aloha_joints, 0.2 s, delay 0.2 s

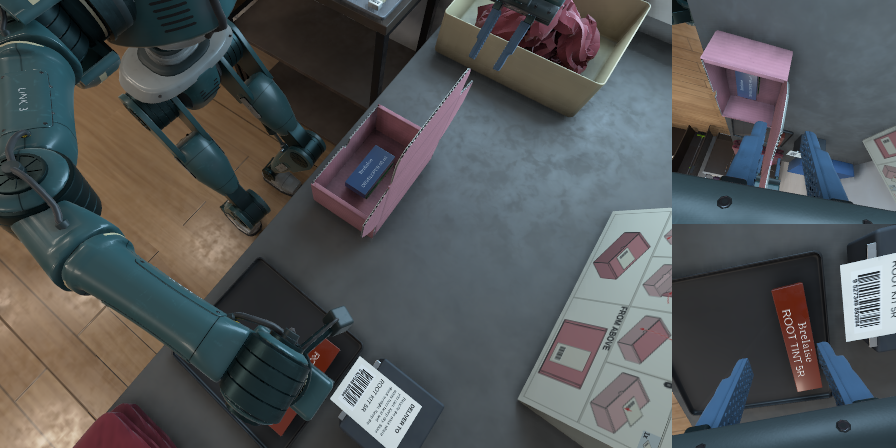R joints 98 33 -107 41 -76 88 -84, 616 -368 113, -1 0 -100, 100 1 -1, 62. L joints 97 43 -89 63 131 -82 -68, 575 207 207, 1 -67 -74, 100 3 -2, 34. Torso joints 321. Base. Camera 665 -313 652, -24 27 -93, 80 60 -3
[1.689, 0.759, -1.558, 1.102, 2.291, -1.431, -1.192, 0.31, 1.717, 0.576, -1.866, 0.709, -1.326, 1.536, -1.475, 0.57, 0.321, 0.000, 0.000, 0.000]

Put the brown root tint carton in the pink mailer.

[1.689, 0.759, -1.558, 1.102, 2.292, -1.432, -1.192, 0.31, 1.621, 0.473, -1.854, 0.437, -1.320, 1.507, -1.636, 0.57, 0.321, 0.000, 0.000, 0.000]
